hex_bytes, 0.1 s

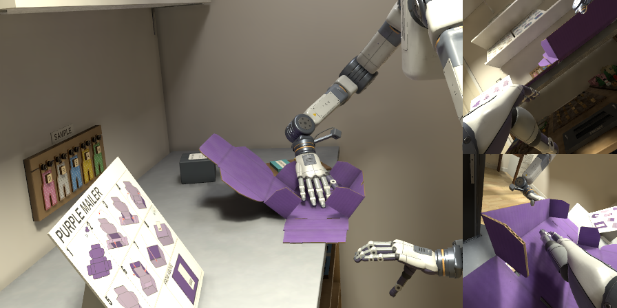R 206 549 1625, 6 100 -4, 6 -4 -100, 30, tips 55 104 74, 26 143 97, 4 154 102, -18 147 96, -40 123 85. L 289 623 1294, -74 64 22, 62 77 -18, 96, tips 16 12 123, 21 -106 124, 4 -107 125, -12 -107 121, -28 -105 102. Base. Camera 1335, -2 23 97, 100 8 0

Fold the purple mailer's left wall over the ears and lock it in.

800800800800800800D928008008008008008008008008008008008008008008008017D882E8008008000007FD7F18087FF8118058008118007FF80F7FF800800800800800800
